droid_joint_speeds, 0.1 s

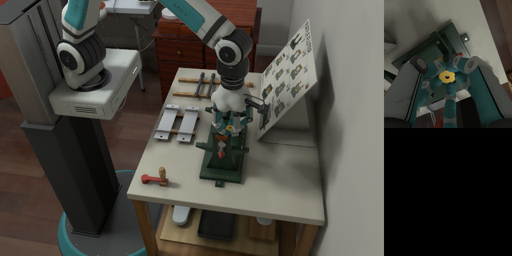R joints 17 19 104 0 56 158, 549 -151 190, 0 0 -100, -100 -8 0, 20, tips 0 -18 147, 14 -9 145, 14 9 146, -7 18 146, -19 -1 146. Torso joints 668. Base. Camera 614 -864 835, -18 72 -67, 98 20 -5

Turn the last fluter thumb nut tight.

[0.00, 0.00, 0.00, 0.00, 0.00, 0.00, 0.96, 0.000, -0.081, 0.040, 0.081, -0.060, 0.055, 0.091, 0.074, 0.065, -0.034, 0.118, 0.066, -0.125, 0.018, 0.065, 0.000, 0.000, 0.000, 0.00]
